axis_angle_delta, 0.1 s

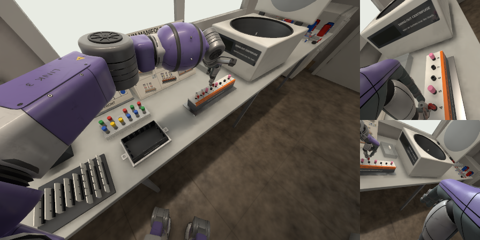R 358 -353 1114, 0 0 -100, 100 0 0, 96, tips 15 -12 123, 21 106 124, 4 106 125, -13 107 122. L 692 -36 879, -1 0 -100, -97 25 1, 3, tips 15 -33 124, 16 -57 125, 6 -43 71, -10 -40 63. Base. Head 12 54. Camera 174 14 1244, 57 12 -81, 21 -98 0

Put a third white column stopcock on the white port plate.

right position: 0.0 0.1 0.0; thumb: 0.0 0.0 0.0; index: 0.0 0.0 0.0; ring: 0.0 0.0 0.0
left position: 0.6 -0.7 -0.5; rotation: -0.14 -0.98 -0.14 0.5; gripper: 0.0; thumb: 0.0 -0.3 -0.1; index: 0.0 0.3 0.0; middle: 0.0 0.0 0.0; ring: 0.0 0.0 0.0
base: 0.0 0.0 0.0
head: 0.2 -0.1
